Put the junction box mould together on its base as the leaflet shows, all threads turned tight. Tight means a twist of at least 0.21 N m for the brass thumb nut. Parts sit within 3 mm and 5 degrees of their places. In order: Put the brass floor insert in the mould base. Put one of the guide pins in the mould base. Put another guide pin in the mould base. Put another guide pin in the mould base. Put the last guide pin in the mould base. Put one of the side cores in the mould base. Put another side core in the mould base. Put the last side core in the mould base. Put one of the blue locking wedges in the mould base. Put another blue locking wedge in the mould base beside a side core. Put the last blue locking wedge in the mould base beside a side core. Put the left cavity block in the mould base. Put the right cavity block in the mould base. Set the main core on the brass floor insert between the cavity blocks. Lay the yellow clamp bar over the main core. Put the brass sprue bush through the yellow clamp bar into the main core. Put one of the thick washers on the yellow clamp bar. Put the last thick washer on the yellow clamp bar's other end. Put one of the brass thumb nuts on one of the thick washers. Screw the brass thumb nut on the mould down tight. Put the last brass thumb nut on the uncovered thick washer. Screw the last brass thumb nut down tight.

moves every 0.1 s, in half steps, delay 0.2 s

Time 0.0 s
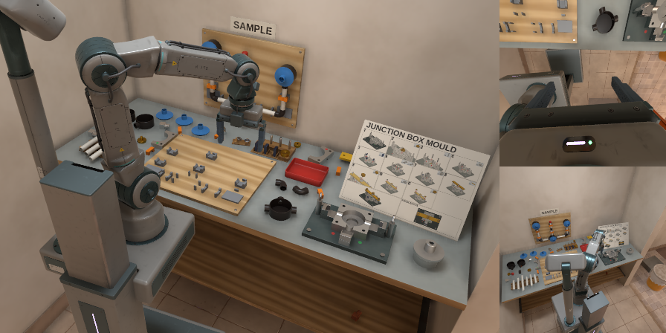C536 R501671514500600500594500467110e424597476

hold
R503502513500498500500
R507506531500496500500
R514516561500492500500
R515524589500488500496
R507532612500484500500
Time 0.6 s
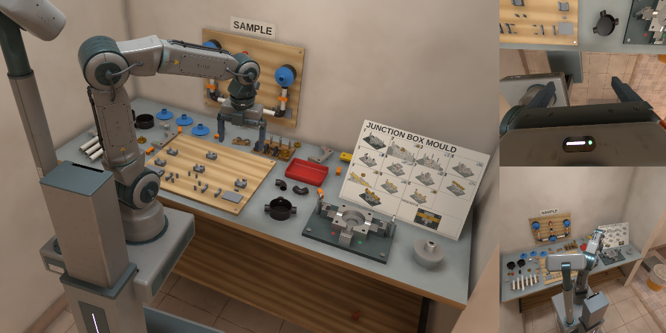C536 R503673519500600501595500470110e427596480

R497536623500482500495
R480540625500478500500
R466542622500476500494
R447544615501476498500
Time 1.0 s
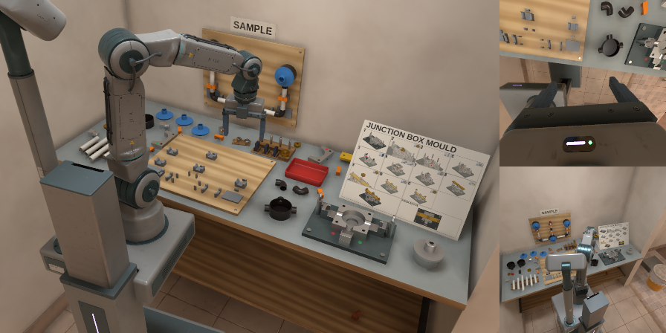C536 R503680543500600500598500482101e435596494

R433546607503476499494
R420546598502474501500
R410548591502474501493
R404546585500474500500
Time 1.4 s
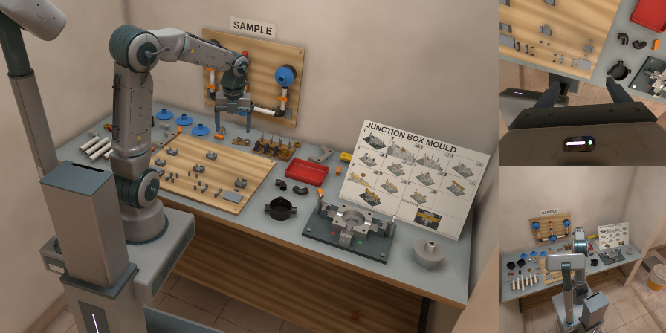C536 R491689565500600500600500499089e437597504

R401546582500476500493
R402546580500476500500
R402546580502476501493
R402546580502474501500
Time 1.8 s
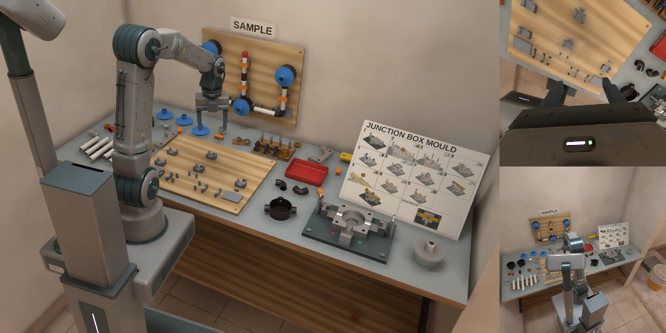C536 R474697580500600500599500514075e437598511

R401546579502474501494
R401546582500474500500
R401546582500476500493
R402546580502476501500
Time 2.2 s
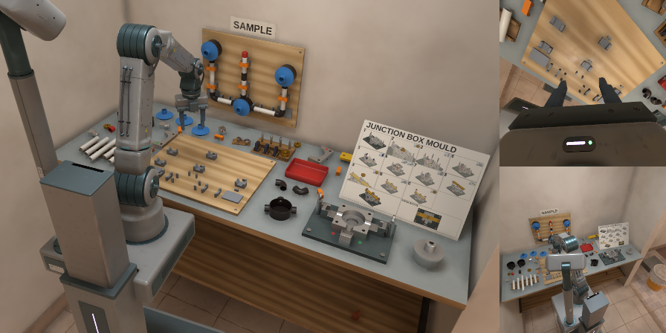C536 R452707599500600500594500534062e434603526

R401548579502476501493
R401546579502474501500
R402546580500474500493
R402546580500474500500
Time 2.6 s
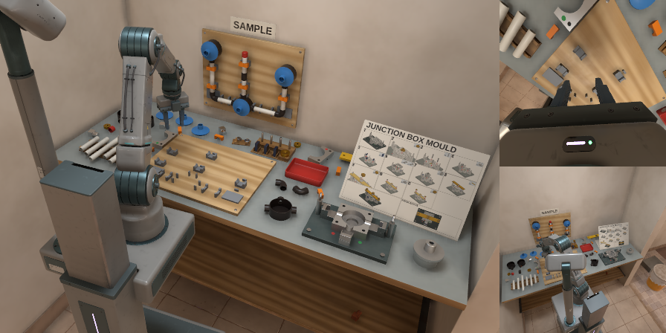C536 R435715613500600500588500547048e431608538

R402546580502476501493
R402548580502476501500e454568571
R402548580502476501495
R407548576500476500500
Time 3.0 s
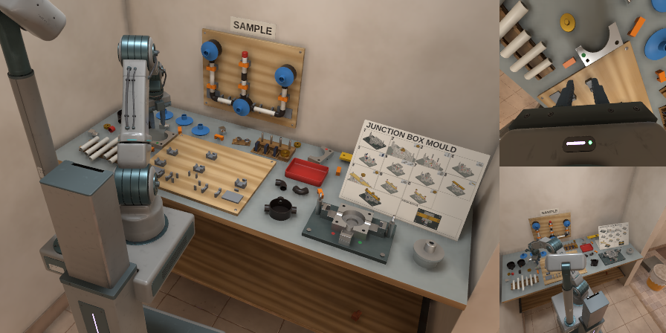C536 R413726632500600500577500564034e423623557

R415550569500478500500
R438550551502484501500
R464544531502490501500
R486528513
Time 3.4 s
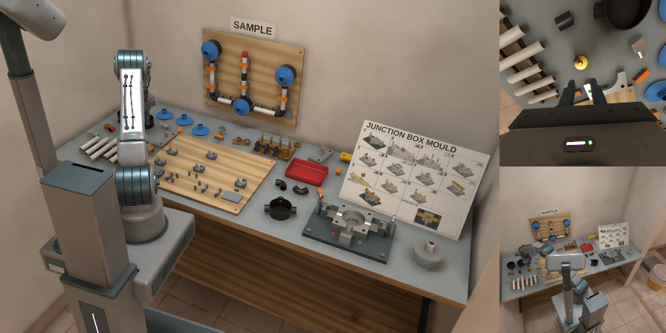C536 R398735645500600499567501574029e416636567

R496512503
hold
R500500500
hold
